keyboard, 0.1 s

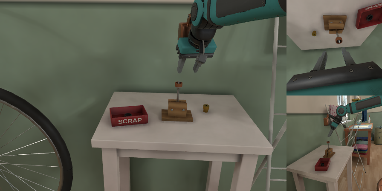R 155 223 791, -10 85 52, -98 0 -19, 47. Camera 1214, 0 38 93, 100 -1 0

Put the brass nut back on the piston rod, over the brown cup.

> d8 f4 w4 k4 l1
